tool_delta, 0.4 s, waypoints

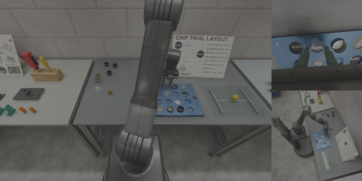R 211 618 598, 0 100 0, 100 0 0, 38. Base. Head 0 49. Camera 670, 0 75 66, 100 0 0

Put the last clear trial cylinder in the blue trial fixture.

R500500509500500500496 B500500500 E499500
